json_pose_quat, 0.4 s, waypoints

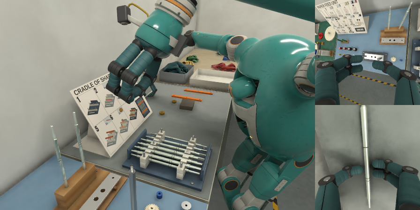R 485 -545 2, 0 -2 -100, -86 51 -1, 19, tips 0 -19 130, 12 18 131, -12 18 130. L 615 410 411, 51 10 -86, -43 -83 -35, 19, tips 0 18 129, 12 -17 131, -12 -17 130. Base. Camera 611 735 554, -14 -89 -43, -99 15 1
{"right": {"position": [0.485, -0.545, 0.002], "rotation": [0.005, 0.495, -0.869, 0.008], "gripper": 0.019, "thumb": [0.000, -0.019, 0.130], "index": [0.012, 0.018, 0.131], "middle": [-0.012, 0.018, 0.130]}, "left": {"position": [0.615, 0.410, 0.411], "rotation": [0.119, -0.927, 0.261, -0.239], "gripper": 0.019, "thumb": [0.000, 0.018, 0.129], "index": [0.012, -0.017, 0.131], "middle": [-0.012, -0.017, 0.130]}, "base": [0.000, 0.000, 0.000]}

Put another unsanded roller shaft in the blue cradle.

{"right": {"position": [0.485, -0.545, 0.000], "rotation": [0.004, 0.495, -0.869, 0.009], "gripper": 0.011, "thumb": [0.000, -0.014, 0.130], "index": [0.012, 0.013, 0.131], "middle": [-0.012, 0.014, 0.131]}, "left": {"position": [0.615, 0.410, 0.410], "gripper": 0.018, "thumb": [0.000, 0.019, 0.129]}}
